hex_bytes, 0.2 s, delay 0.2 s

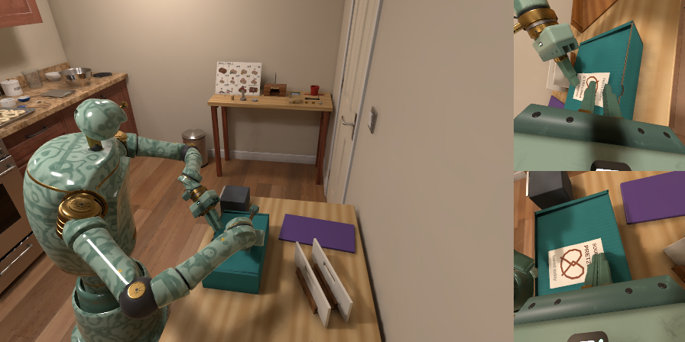R -27 737 747, 10 75 66, 99 1 -16, 0. L -142 714 783, 53 55 -65, -66 74 9, 14. Base. Camera 842, 0 53 85, 100 1 0

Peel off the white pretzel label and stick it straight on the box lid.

800800800800800800F528058077F4800800800DEE800800800
